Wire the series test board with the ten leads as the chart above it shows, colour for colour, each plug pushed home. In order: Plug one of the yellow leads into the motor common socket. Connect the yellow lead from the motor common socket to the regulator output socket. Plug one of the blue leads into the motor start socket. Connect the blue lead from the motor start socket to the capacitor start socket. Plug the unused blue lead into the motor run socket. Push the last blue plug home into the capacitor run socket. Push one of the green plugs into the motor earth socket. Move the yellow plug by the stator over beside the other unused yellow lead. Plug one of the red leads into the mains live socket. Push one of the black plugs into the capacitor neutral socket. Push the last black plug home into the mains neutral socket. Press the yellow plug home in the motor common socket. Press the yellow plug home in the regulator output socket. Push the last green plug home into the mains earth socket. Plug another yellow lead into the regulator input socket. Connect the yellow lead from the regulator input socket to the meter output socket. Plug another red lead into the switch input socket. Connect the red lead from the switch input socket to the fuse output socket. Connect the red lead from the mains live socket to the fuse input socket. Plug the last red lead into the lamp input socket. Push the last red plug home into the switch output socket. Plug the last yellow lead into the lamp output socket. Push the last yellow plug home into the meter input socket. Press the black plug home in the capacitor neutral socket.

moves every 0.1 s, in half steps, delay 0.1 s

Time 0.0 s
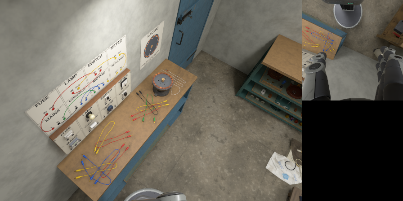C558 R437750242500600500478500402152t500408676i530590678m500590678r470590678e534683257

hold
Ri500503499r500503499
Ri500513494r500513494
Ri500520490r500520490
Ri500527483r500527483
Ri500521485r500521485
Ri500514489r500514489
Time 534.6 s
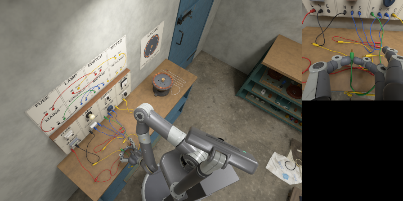C558 R478873365428545552559501581005t500483659i530594676m500511662r470595677e511766390

hold
hold
hold
hold
hold
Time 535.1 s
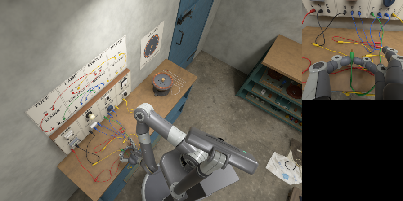C558 R478873365428545552559501581005t500483659i530594676m500511662r470595677e511766390

hold
hold
hold
hold
hold
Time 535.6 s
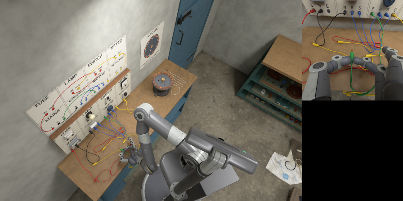C558 R478873365428545552559501581005t500483659i530594676m500511662r470595677e511766390

hold
R497498497
R490498495
R480496493499500503500
R470494490
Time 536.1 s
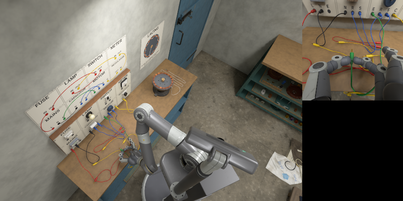C558 R477873365428545552559501581005t500483659i530594676m500511662r470595677e511766390

R465494488497500503500
R463494487498500505500
R461494487498500505500t500509495m500485490
R463494487497500503500
R461492487498500505500
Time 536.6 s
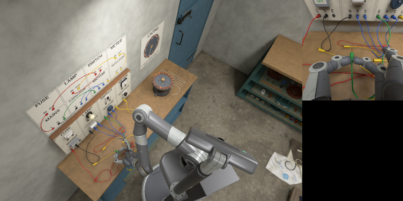C558 R467872362426543552559504581005t500483659i530594676m500511662r470595677e509765387

R462492491496500506500
R462492496496500506500
R461490498497500508500
R461488498495500509500
R461488498495500509500
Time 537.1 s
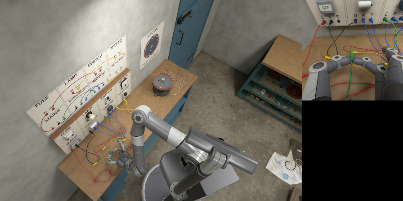C558 R456869359424540551559510580005t500483660i530594676m500511661r470595677e508764385

R460486501497500508500
R460486501497500508500
R459488499495500509500
R461488498495500509500
R464488501497500508500
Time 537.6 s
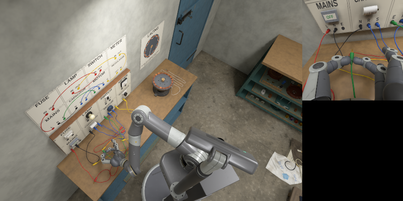C558 R444866359421536550558519579005t500483660i530594676m500511661r470595677e507762384

R468490502497500508500
R477492501
R487494499499500503500
R493496498
hold
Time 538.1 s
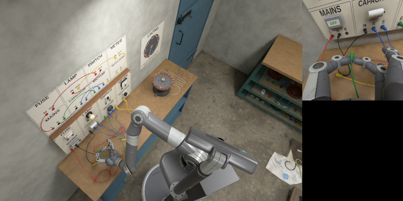C558 R436864359419533549558524578005t500483660i530594676m500511661r470595677e507762383

hold
hold
hold
hold
hold
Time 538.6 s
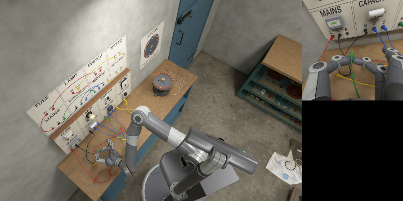C558 R436864359419533549557524578005t500483660i530594676m500511661r470595677e507762383

hold
hold
hold
hold
hold
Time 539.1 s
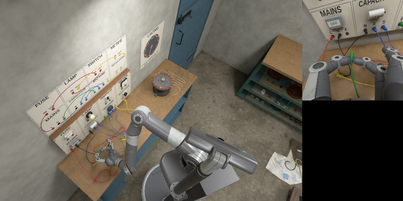C558 R436864359419533549557524578005t500483660i530594676m500511661r470595677e507762383

hold
hold
hold
hold
hold
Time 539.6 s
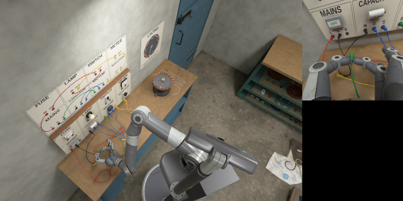C558 R436864359419533549557524578005t500483660i530594676m500511661r470595677e507762383

hold
hold
hold
hold
hold
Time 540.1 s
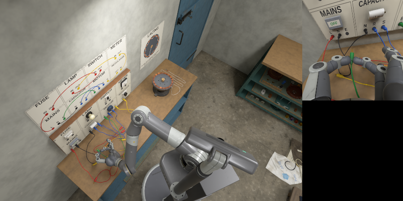C558 R436864359419533549557524578005t500483660i530594676m500511661r470595677e507762383

hold
hold
hold
hold
hold
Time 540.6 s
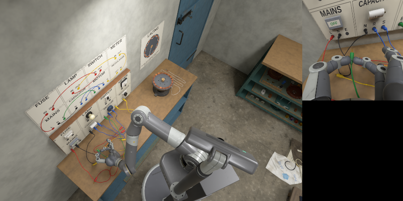C558 R436864359419533549557524578005t500483660i530594676m500511661r470595677e507762383

hold
hold
hold
hold
hold
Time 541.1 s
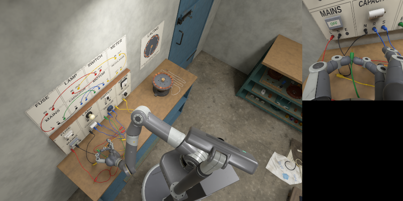C558 R436864359419533549557524578005t500483660i530594676m500511661r470595677e507762383

hold
hold
hold
hold
hold
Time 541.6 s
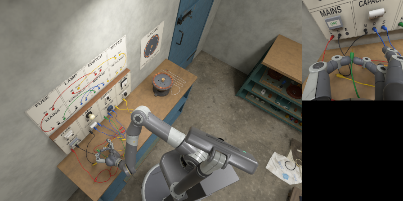C558 R436864359419533549557524578005t500483660i530594676m500511661r470595677e507762383

hold
hold
hold
hold
hold
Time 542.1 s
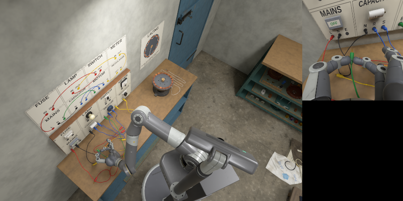C558 R436864359419533549557524578005t500483660i530594676m500511661r470595677e507762383

hold
hold
hold
hold
hold
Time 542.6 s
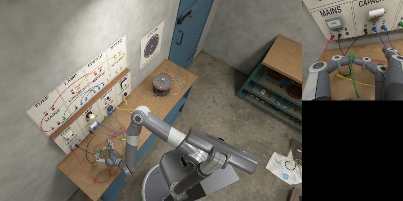C558 R436864359419533549557524578005t500483660i530594676m500511661r470595677e507762383

hold
hold
hold
hold
hold
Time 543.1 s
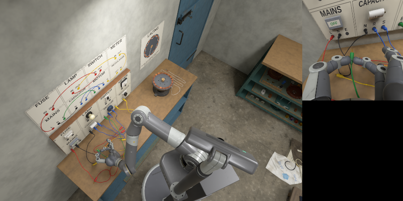C558 R436864359419533549557524578005t500483660i530594676m500511661r470595677e507762383

hold
hold
hold
hold
hold
